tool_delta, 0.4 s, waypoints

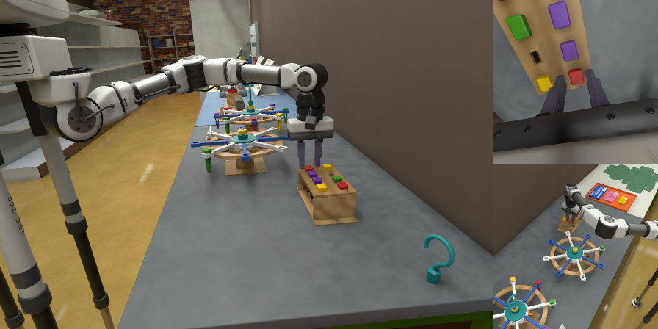R 151 309 779, 0 100 0, -100 0 -6, 31. Base. Camera 402, -2 36 93, 100 6 0

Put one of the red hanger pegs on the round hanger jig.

R499501507 B500500500
